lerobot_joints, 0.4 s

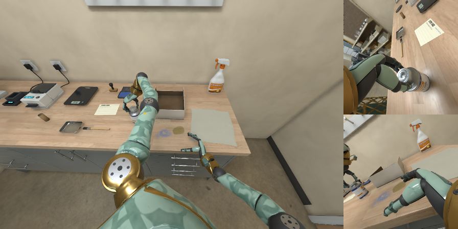R joints 71 -3 58 72 -78 24 62, 352 215 61, -37 89 -26, 93 38 0, 81, tips 13 -10 103, 18 89 104, 3 90 105. L joints 88 34 -91 37 59 -92 90, 260 564 111, 3 -5 -100, 95 -31 4, 39, tips 13 -14 104, 18 -65 105, 3 -65 105. Torso joints 775. Camera 110 64 603, 44 48 -76, 73 -68 0
{"right_j1.pos": 71.4, "right_j2.pos": -3.0, "right_j3.pos": 57.9, "right_j4.pos": 71.9, "right_j5.pos": -78.0, "right_j6.pos": 24.3, "right_j7.pos": 61.8, "right_grip.pos": 100, "right_thumb_x.pos": 12.6, "right_thumb_y.pos": -10.4, "right_thumb_z.pos": 103.3, "right_index_x.pos": 17.8, "right_index_y.pos": 89.0, "right_index_z.pos": 104.3, "right_middle_x.pos": 3.4, "right_middle_y.pos": 89.6, "right_middle_z.pos": 105.3, "left_j1.pos": 87.7, "left_j2.pos": 34.0, "left_j3.pos": -91.4, "left_j4.pos": 36.8, "left_j5.pos": 58.7, "left_j6.pos": -92.1, "left_j7.pos": 90.0, "left_grip.pos": 48, "left_thumb_x.pos": 12.8, "left_thumb_y.pos": -13.7, "left_thumb_z.pos": 104.2, "left_index_x.pos": 18.1, "left_index_y.pos": -64.6, "left_index_z.pos": 105.1, "left_middle_x.pos": 3.0, "left_middle_y.pos": -65.0, "left_middle_z.pos": 104.9, "t1.pos": 775.3}

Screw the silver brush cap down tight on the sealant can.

{"right_j1.pos": 71.4, "right_j2.pos": -3.1, "right_j3.pos": 57.9, "right_j4.pos": 71.8, "right_j5.pos": -77.8, "right_j6.pos": 24.2, "right_j7.pos": 61.5, "right_grip.pos": 100, "right_thumb_x.pos": 12.6, "right_thumb_y.pos": -10.3, "right_thumb_z.pos": 103.3, "right_index_x.pos": 17.8, "right_index_y.pos": 89.0, "right_index_z.pos": 104.3, "right_middle_x.pos": 3.4, "right_middle_y.pos": 89.6, "right_middle_z.pos": 105.3, "left_j1.pos": 86.6, "left_j2.pos": 30.5, "left_j3.pos": -91.9, "left_j4.pos": 41.8, "left_j5.pos": 58.2, "left_j6.pos": -90.0, "left_j7.pos": 89.8, "left_grip.pos": 30, "left_thumb_x.pos": 13.9, "left_thumb_y.pos": -25.0, "left_thumb_z.pos": 102.3, "left_index_x.pos": 17.7, "left_index_y.pos": -55.8, "left_index_z.pos": 103.9, "left_middle_x.pos": 3.1, "left_middle_y.pos": -61.1, "left_middle_z.pos": 104.1, "t1.pos": 775.3}
